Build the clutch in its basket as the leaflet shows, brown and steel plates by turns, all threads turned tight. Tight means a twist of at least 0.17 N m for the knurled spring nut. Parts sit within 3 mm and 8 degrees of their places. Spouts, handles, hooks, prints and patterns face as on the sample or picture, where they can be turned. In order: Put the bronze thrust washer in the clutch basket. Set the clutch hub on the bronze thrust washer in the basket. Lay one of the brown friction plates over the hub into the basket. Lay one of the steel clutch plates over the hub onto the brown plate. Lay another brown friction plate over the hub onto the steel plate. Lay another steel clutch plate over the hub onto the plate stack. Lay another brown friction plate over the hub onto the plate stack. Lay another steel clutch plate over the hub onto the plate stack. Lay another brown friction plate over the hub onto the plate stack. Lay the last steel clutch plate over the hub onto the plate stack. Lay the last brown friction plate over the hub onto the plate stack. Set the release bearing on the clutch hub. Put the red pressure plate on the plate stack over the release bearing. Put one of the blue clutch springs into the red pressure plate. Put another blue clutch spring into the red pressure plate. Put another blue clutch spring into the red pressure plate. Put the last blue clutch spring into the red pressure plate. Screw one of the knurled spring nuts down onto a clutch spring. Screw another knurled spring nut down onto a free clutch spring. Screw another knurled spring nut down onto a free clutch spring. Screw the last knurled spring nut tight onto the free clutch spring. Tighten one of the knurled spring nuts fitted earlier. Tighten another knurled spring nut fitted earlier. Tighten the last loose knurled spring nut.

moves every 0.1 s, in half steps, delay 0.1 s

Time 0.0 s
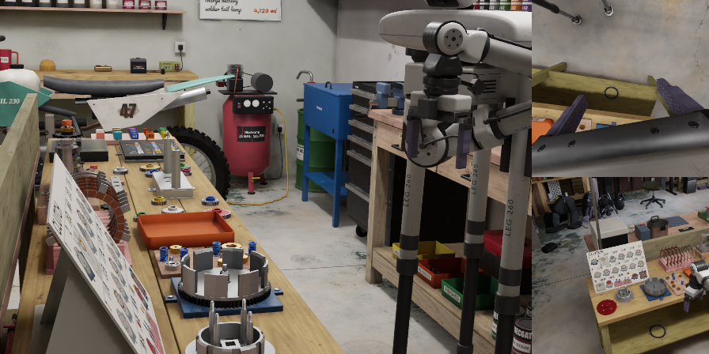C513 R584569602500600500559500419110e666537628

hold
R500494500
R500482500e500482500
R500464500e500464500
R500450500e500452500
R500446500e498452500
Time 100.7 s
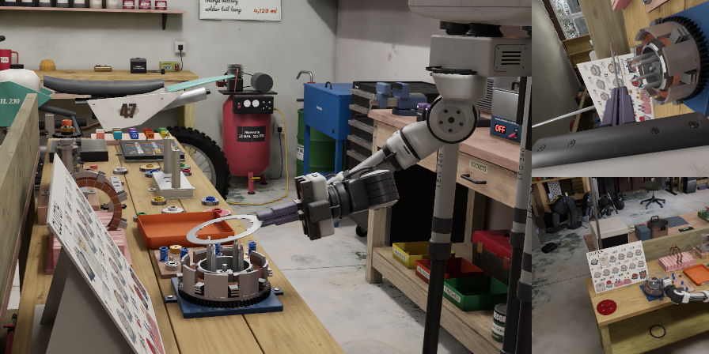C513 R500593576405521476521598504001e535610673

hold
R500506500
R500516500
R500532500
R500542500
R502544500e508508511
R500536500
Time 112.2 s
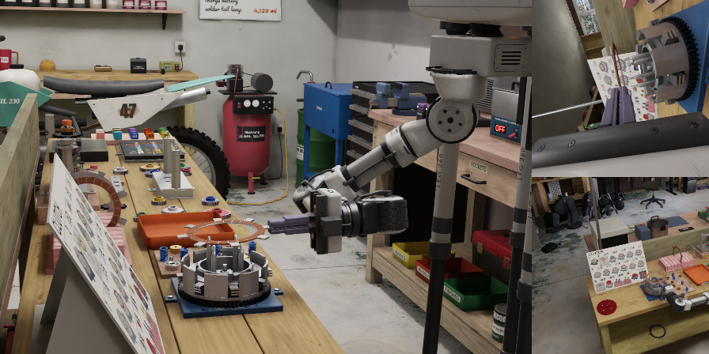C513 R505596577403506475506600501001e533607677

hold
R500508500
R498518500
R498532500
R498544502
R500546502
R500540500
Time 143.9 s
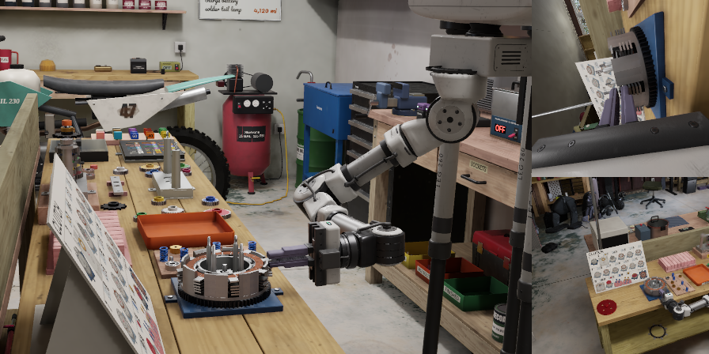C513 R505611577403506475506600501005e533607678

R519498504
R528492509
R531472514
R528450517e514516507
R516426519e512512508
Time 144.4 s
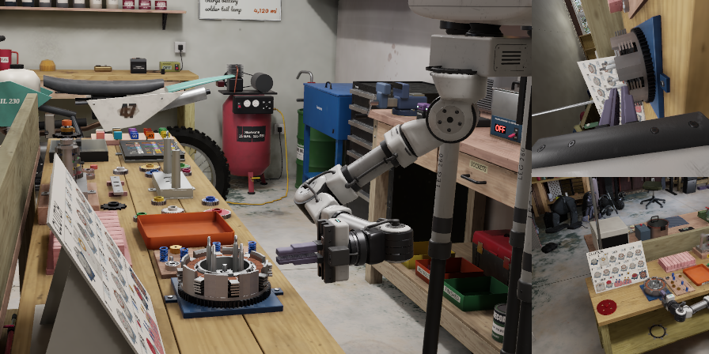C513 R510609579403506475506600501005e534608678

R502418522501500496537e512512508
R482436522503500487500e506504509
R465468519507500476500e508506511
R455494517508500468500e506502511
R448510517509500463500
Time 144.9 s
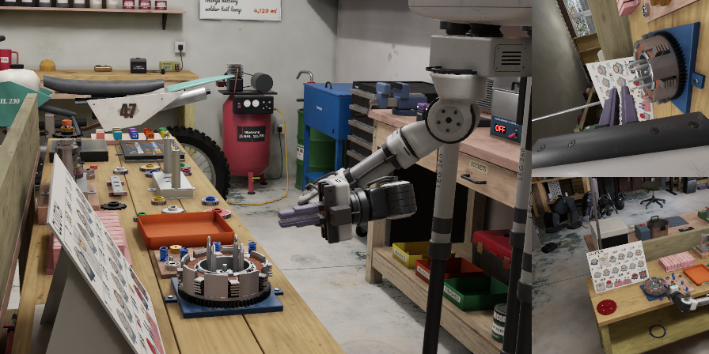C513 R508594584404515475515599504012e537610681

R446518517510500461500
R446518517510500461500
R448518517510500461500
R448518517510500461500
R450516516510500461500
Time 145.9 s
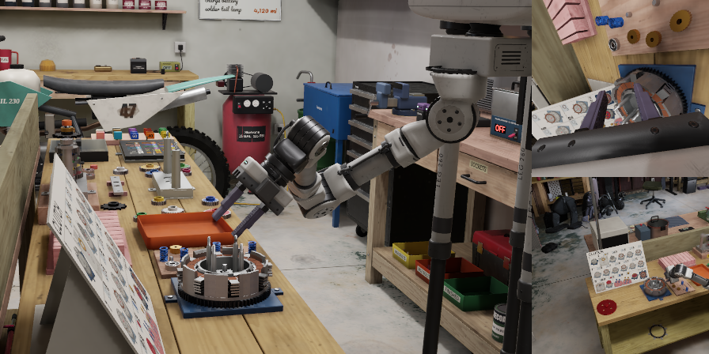C513 R482602593436575484573566519042e532605678

R453514518510500461500e464442493
R453512518510500461500e460424502
R453510518510500461500e460412502
R455510517510500461500e464412495
R455512517510500461500e467410486
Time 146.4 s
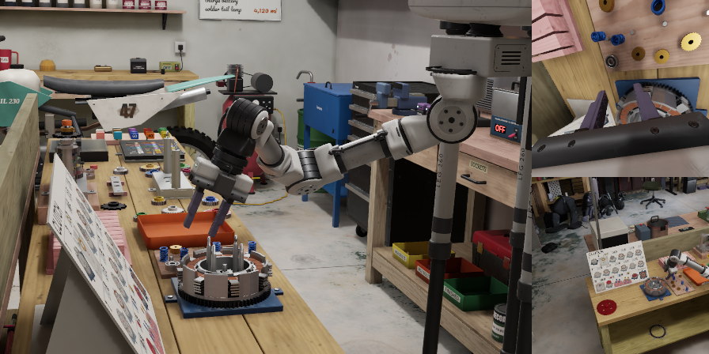C513 R470605597466594492591535524042e523589677

R455512517508500462500e471414477
R458514517507502466500e479434469
R464520513507500472500e486456460
R477534509505500483500
R489542506502500491500
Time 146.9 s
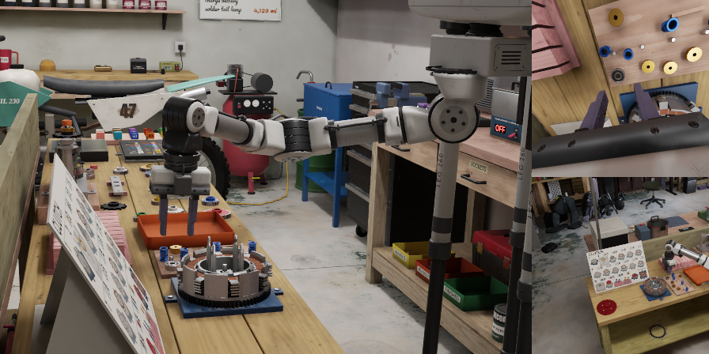C513 R459609601497600500597503525042e516571670

R498538502
R498524500
R500512500
hold
hold
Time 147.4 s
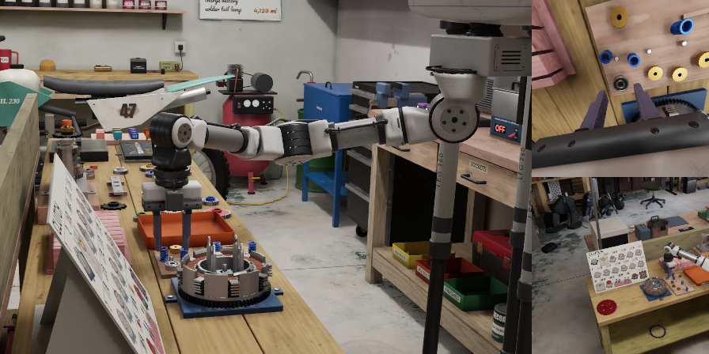C513 R458616602501600501597499525042e517573668

hold
hold
R498508500
R498518500
R500530500
R500534500
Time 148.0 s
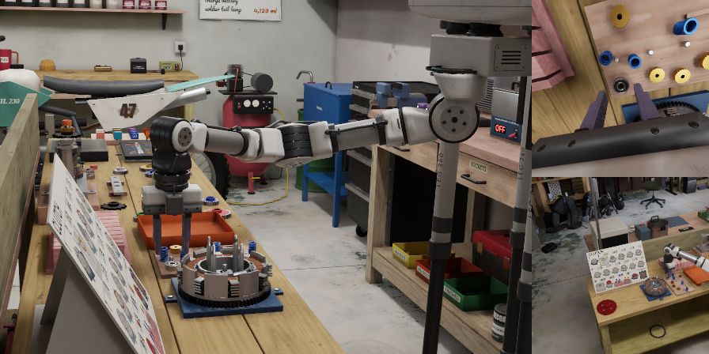C513 R458619602500600501597499525042e517574668

R500532500
R500526500500500502500
R500518500
R500512500
hold
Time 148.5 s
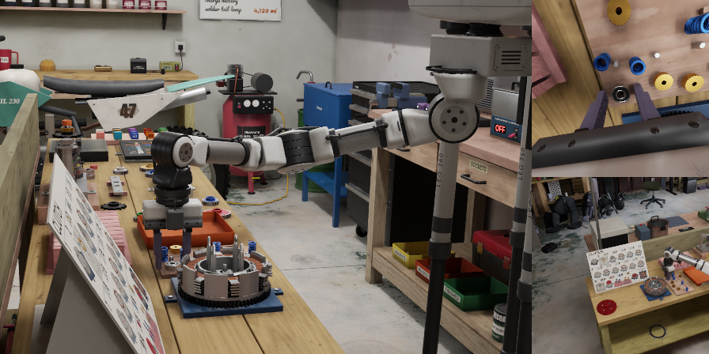C513 R458625602500600501597500525042e518578668

R500502500
R500500500500500500460
R500500500500500500460
R500500500500500500460
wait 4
R500500500500500500460
hold
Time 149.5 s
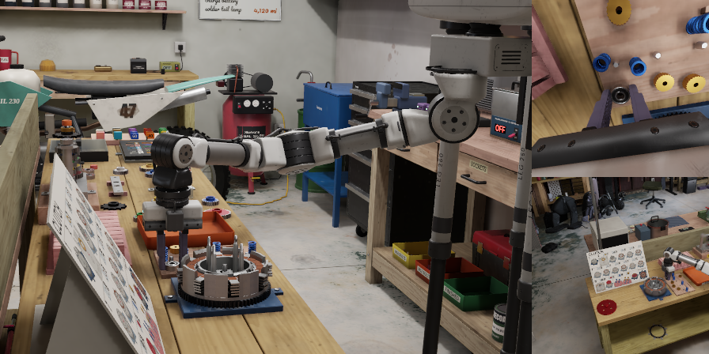C513 R458626602500600501597500525028e518578668

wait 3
R500492500
R500480500500498500500
R500456500500490500500
R502434500500482500500e490462502
R505422495500472500500e490454500
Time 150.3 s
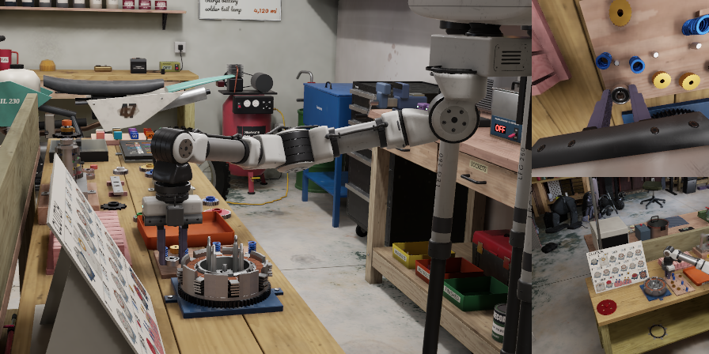C513 R458622602500600501596500528027e518576668

R510424490500464500500e491458496
R518444480500460498500e494470491
R525466472502460498500e498480490
R528480470500462500500e494476493
R530482467500462500500e495468495
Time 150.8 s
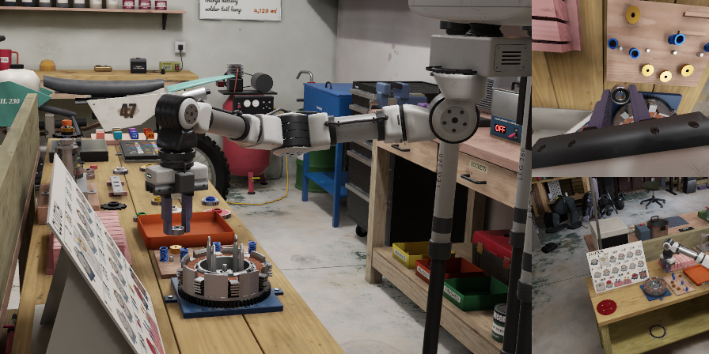C513 R461606599500600501584499555027e516567667

R530482469500462500500e497476495
R530482467500460500500e498484488
R530482467500460498500e499490486
R528482468500462498500e497476484
R530482467500462500500e498470490
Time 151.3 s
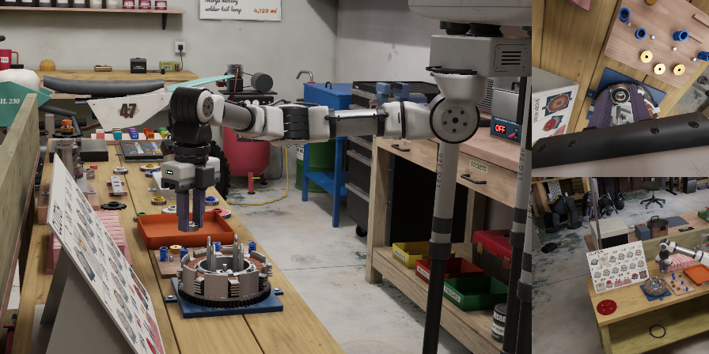C513 R469602590500600501560499580027e515562665

R530482467500460500500e497470486
R530482467500460500500
R528482470500462500500
R530480469500462500500
R530482467500462498500
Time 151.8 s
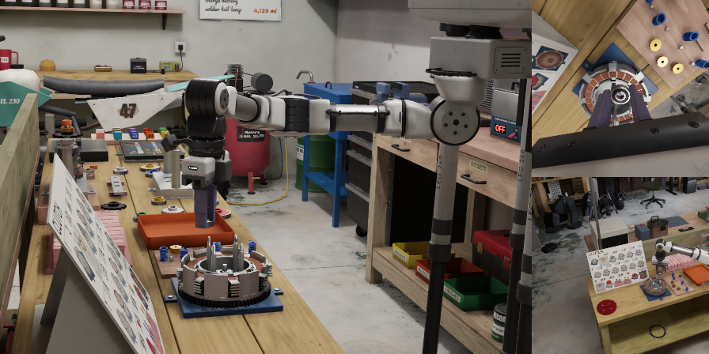C513 R476597582500600501530499595027e515556662

R530482467500460498500
R528484470500462500500
R525492472500466500500
R520504478500470500500
R511522485500478500500
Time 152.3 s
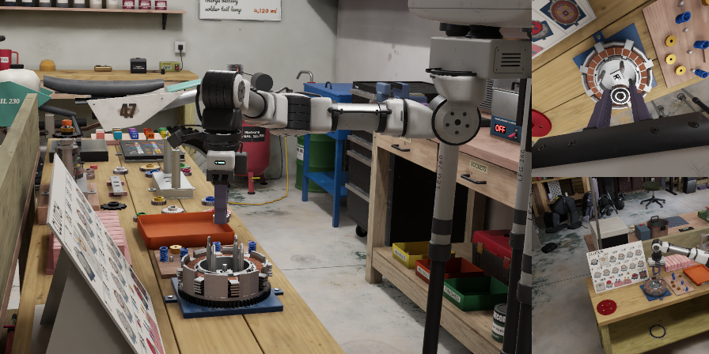C513 R483593574500600501497499600027e515555656

R507536493500484500500
R502546500500488500500e498488511
R500550500500488500500
R498548502500490500500
R500548500500492500500
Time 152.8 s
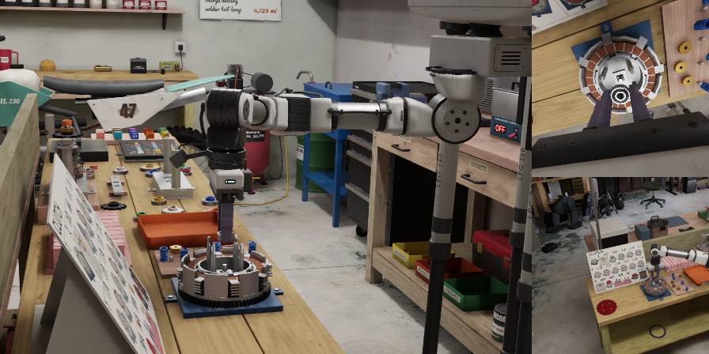C513 R485602573500600502482498598027e515555657

R498536500500494500500
R500522500498494500500
hold
R500502500500500500500
hold
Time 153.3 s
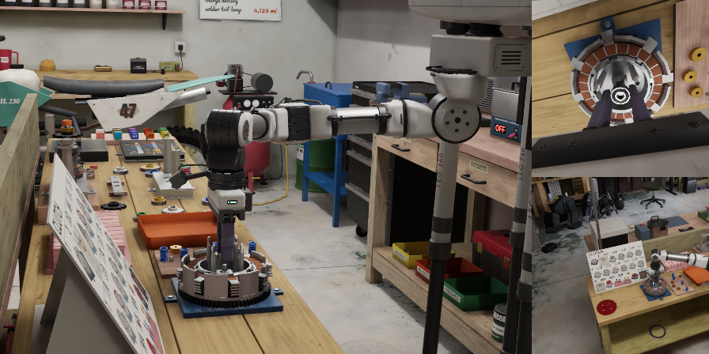C513 R485610573500600501476499597027e515560657

R500500500
hold
hold
R500502500
R500506500
R500512500
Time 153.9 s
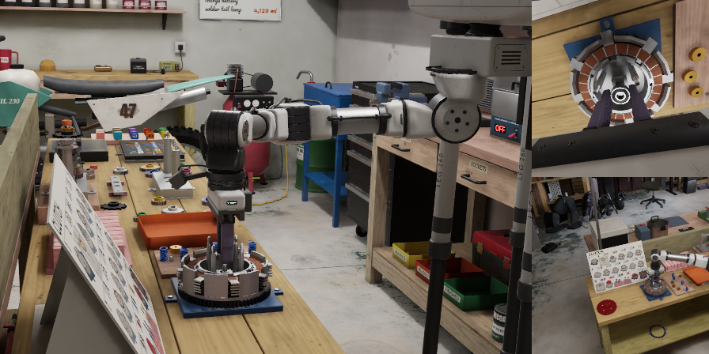C513 R485610573500600501476499597027e515560657

R500518500
R498520500
R498520500
R500516500
R500510500
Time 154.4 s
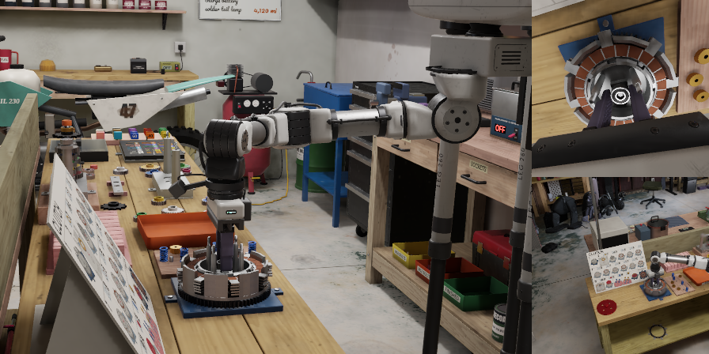C513 R485615573500600501476499597027e515562657

R500504500
hold
hold
R500502500500500500511
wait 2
R500500500
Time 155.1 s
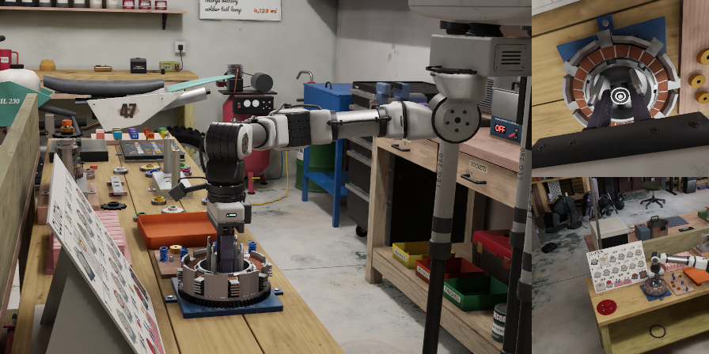C513 R485616573500600501476499597034e515563657

hold
hold
hold
R500492500e500492502
R500482500e498482500
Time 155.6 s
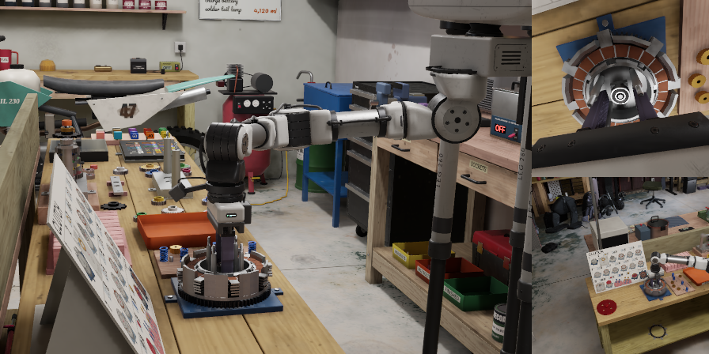C513 R485616573500600501476499597038e515563657

R500460500
R500440500
R502418500
R502416502
R500432500
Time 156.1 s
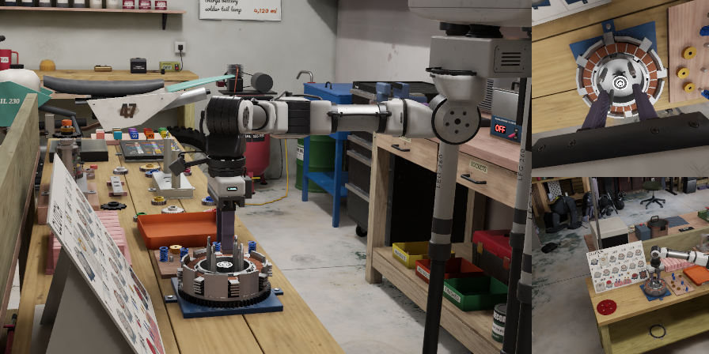C513 R485602573500600501476499597038e515557657

R498456498e501472496
R500482500
hold
hold
hold
hold
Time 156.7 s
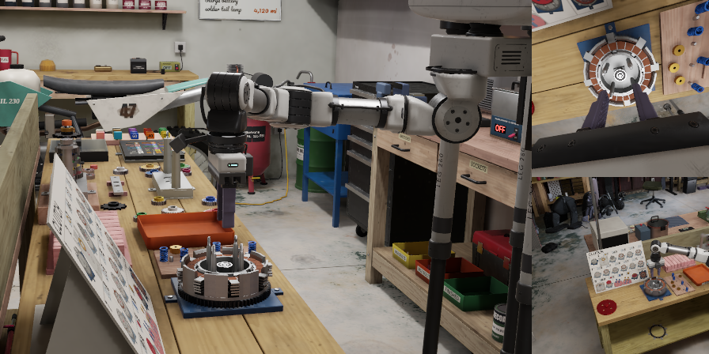C513 R485594573500600501476499597038e515551656

B503502500
B512509500
B525519500
B536529500
B543534500
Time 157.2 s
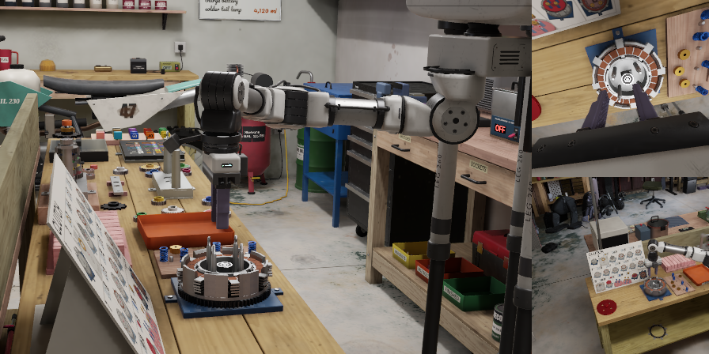C513 R482594566500600501477499597038e512551652

B545535500
B542532500
B533526500
B521517500
hold
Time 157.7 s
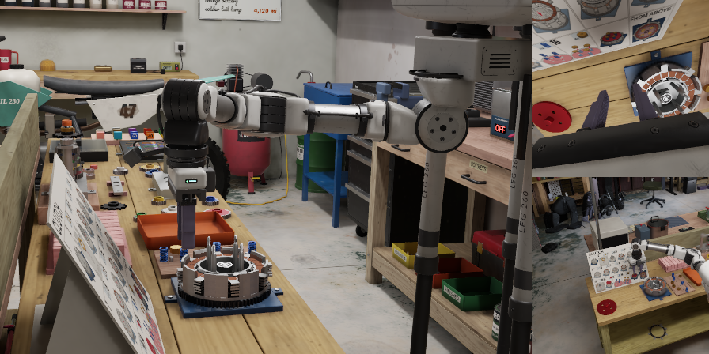C513 R470595542500600501476499597038e500551628

hold
hold
hold
hold
hold
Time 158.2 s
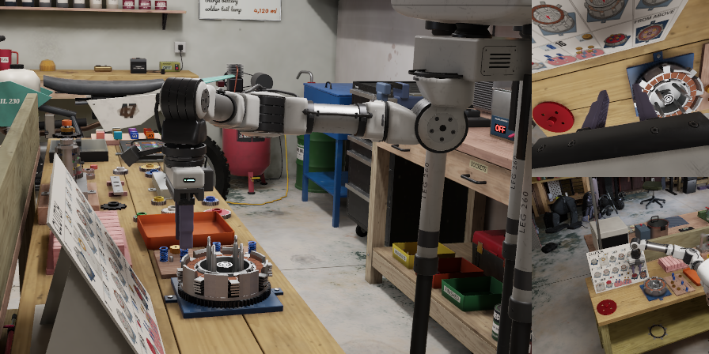C513 R470594542500600501476499597038e499551626

hold
hold
hold
R508504488
R521508475
R539516451
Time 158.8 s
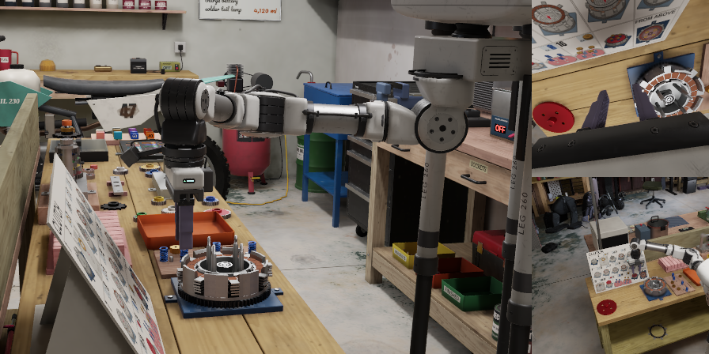C513 R470594541500600501477499597038e499551625

R553522432
R565526419500502500500e508510437
R568528415e511508432
R568528415e514508430
R568528413e519510425
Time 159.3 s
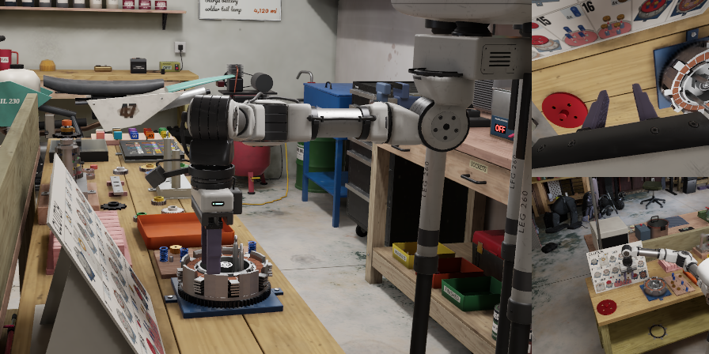C513 R483600525500600501477499597038e501554612

R568526413500502500500e525508423
R570526412e529508425
R570528414498502500500
R568528415
R565528417
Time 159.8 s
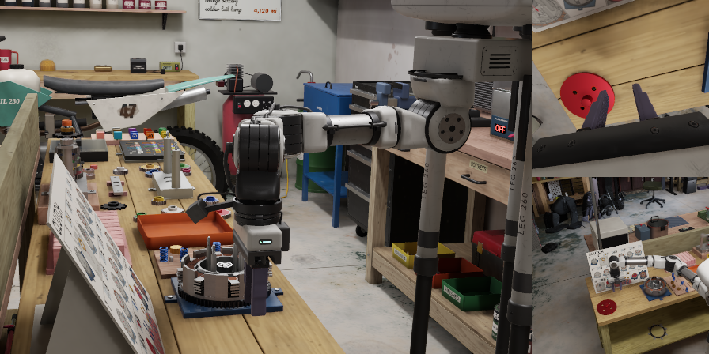C513 R501607503500600501479499598038e508556592

R562530422500502500500
R549534439e540512445
R532536459e529510461
R514532481498502500500e511508485
R505524493e503512495
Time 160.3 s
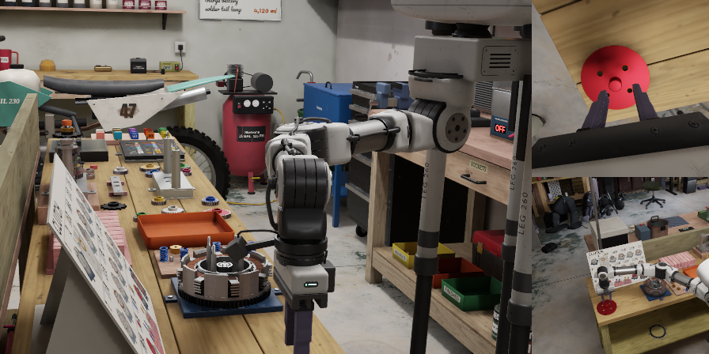C513 R514615486500600502480498598038e518559576

Re498506502
hold
hold
hold
hold
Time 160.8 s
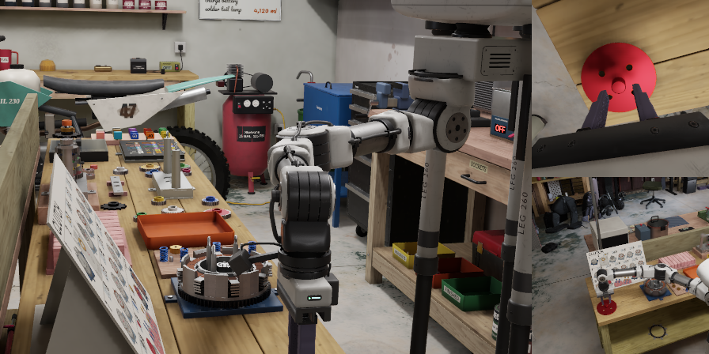C513 R515618485500600501480499598038e518561575

R500508498
R500516498
R499524496
R499528496502500500500
R502528498
R502524500
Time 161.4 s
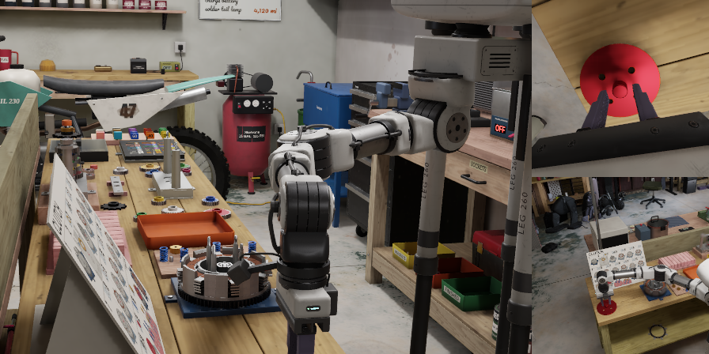C513 R515622484500600501480499598038e519563574

R498516500
R498510500
hold
hold
R500500500500500500462
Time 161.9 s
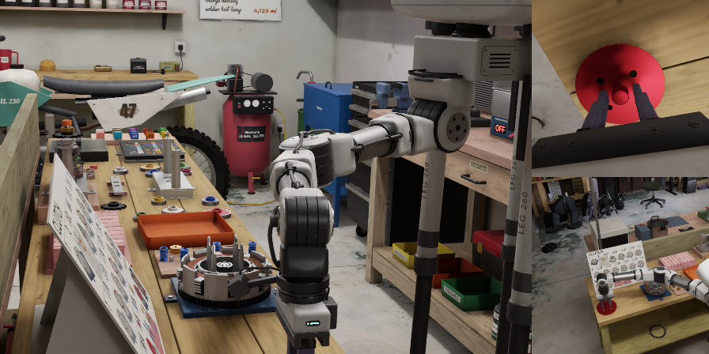C513 R515626484500600501480499598038e520565574

hold
hold
hold
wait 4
R500492500
R500480500
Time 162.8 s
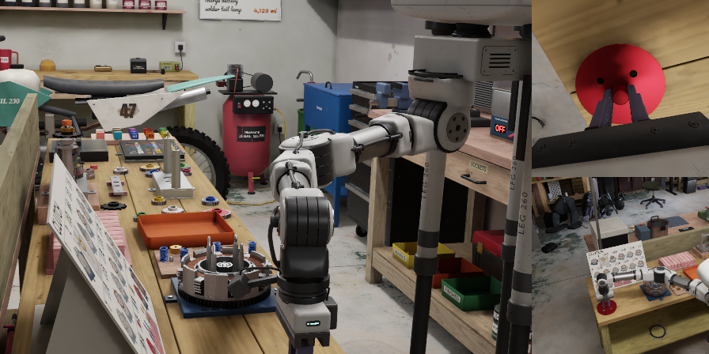C513 R515626484500600501480499598024e520565574

R500452500
R498426502500498500500
R495408515e485454517
R490412533500498500500e474458534
R480434561500498500500e457468560
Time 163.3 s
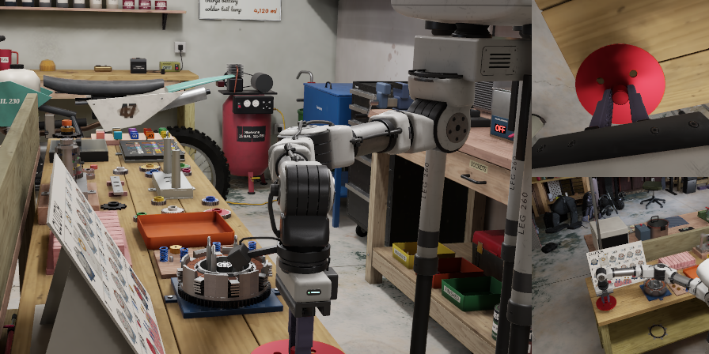C513 R515613485500600501480499598024e518559575

R471460588e446484587
R462476606
R462480612
R462482612e457502609
R462482614500498500500e464500614
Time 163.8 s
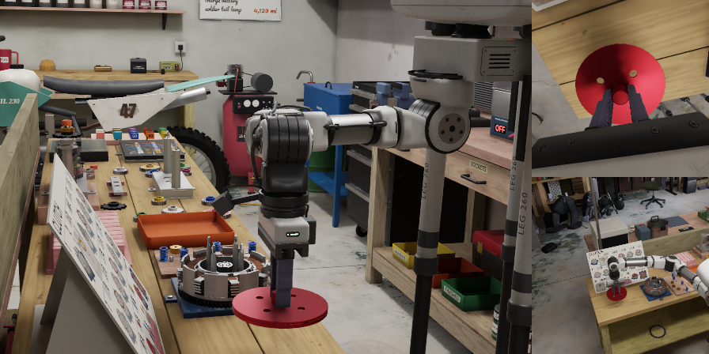C513 R507602506500600501479499598024e506555596

R462482614e471496610
R462482614e480500610
R462482612e486494609
R460482612e495472613
R460482614e501470612
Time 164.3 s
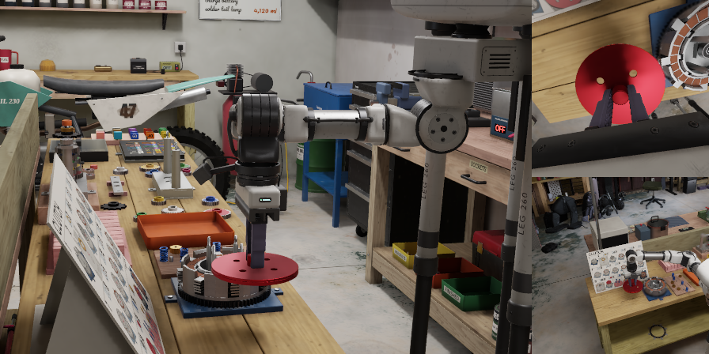C513 R498598535500600500478500597024e499555624

R462482614e508478607
R464482612e513496605
R463484608e518502596
R467492590500498500500e518504580
R477504568e516506556
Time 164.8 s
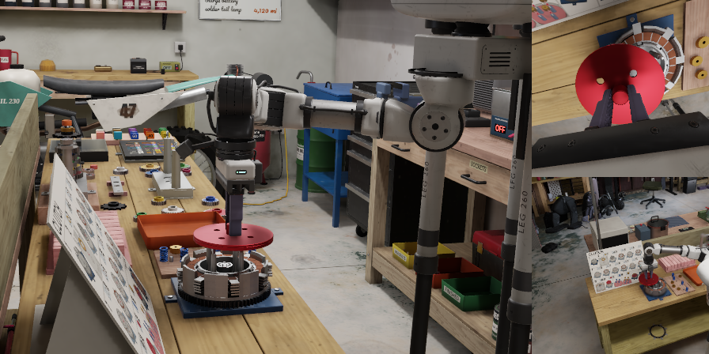C513 R488594563500600500478500598024e502551651

R487510537502498500500e511506533
R495512515e503506514
R499508504e500506502
Re500500502
hold
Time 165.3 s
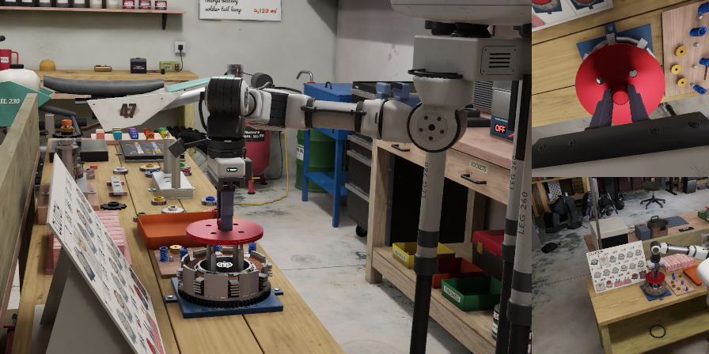C513 R485596572500600501476499597024e504552659

hold
hold
hold
R500502500
R500506500500498500500
R500514500
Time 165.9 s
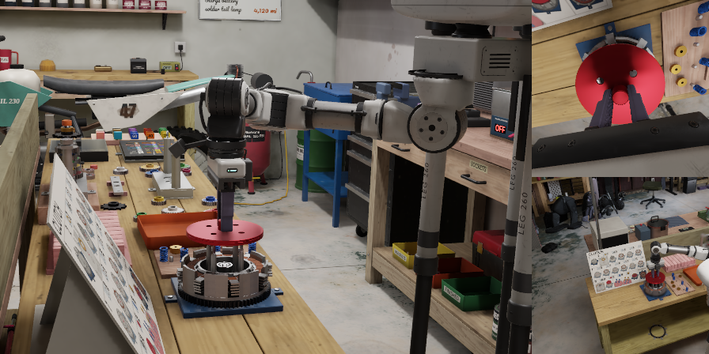C513 R485596573500600501477499597024e504553659

R500520500
R500524500
R502524500e499506504
R500524500
R500524500
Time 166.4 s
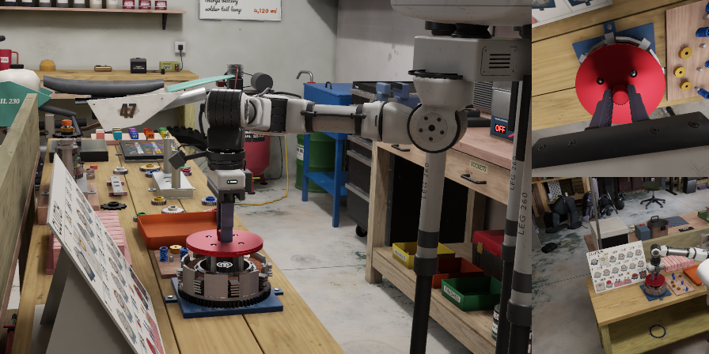C513 R485602573500600501476499597024e504556660

R500522500
R500524500
R500524500
R500522500
R500516500
